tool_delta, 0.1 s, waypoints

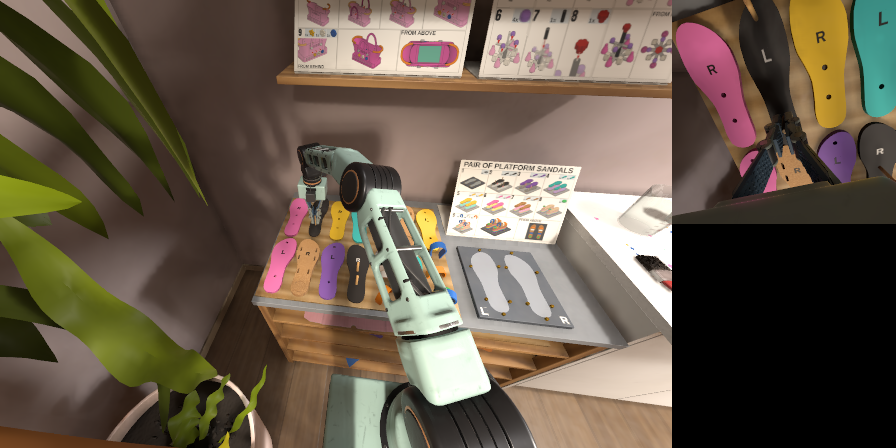R -82 642 656, -1 100 0, 99 1 -12, 5. Base. Camera 714, 0 72 70, 100 0 0

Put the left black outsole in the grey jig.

R490531476499500500495 B500500500
